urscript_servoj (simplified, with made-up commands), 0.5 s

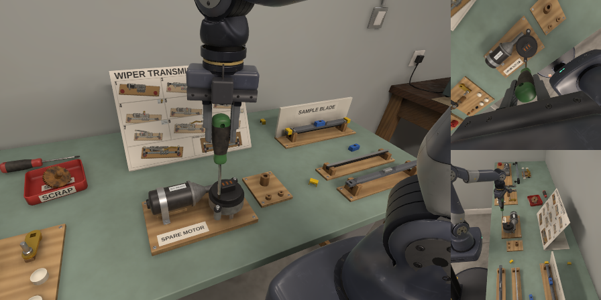R joints -34 9 97 1 75 -124, 341 190 1125, -1 0 -100, -39 -92 0, 33. Torso joints 550. Base. Camera -22 348 1359, 75 -35 -56, -40 -92 4
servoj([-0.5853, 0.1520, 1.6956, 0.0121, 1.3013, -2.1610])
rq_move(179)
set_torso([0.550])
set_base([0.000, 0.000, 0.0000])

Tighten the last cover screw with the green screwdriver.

servoj([-0.5917, 0.1808, 1.7381, 0.0125, 1.2293, -2.1532])
rq_move(200)
set_base([0.000, 0.000, 0.0001])
